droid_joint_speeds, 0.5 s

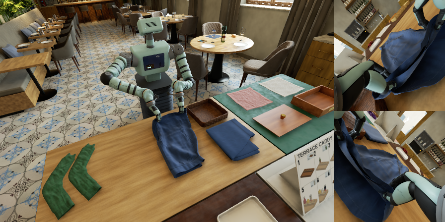R joints 84 55 -93 104 55 -58 96, 555 -138 70, 5 1 -100, 98 20 6, 0, tips 14 37 102, 18 49 105, 3 48 105. L joints 43 13 -31 99 39 -106 72, 544 47 71, 6 -1 -100, -99 9 -6, 0, tips 16 -36 103, 18 -47 105, 5 -46 104. Torso joints 244. Base. Camera 1432 -350 853, -75 24 -62, 35 93 -6

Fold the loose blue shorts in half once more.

[0.23, -0.04, -0.02, -0.24, 0.55, 0.05, -0.42, 1.00, 0.000, 0.003, -0.001, 0.001, -0.003, -0.001, 0.000, 0.000, 0.000, 0.31, 0.02, 0.08, -0.23, 0.35, -0.20, 0.06, 1.00, 0.000, -0.002, -0.001, 0.001, 0.003, -0.001, 0.000, 0.003, -0.002, -0.001, 0.000, 0.000, 0.000]
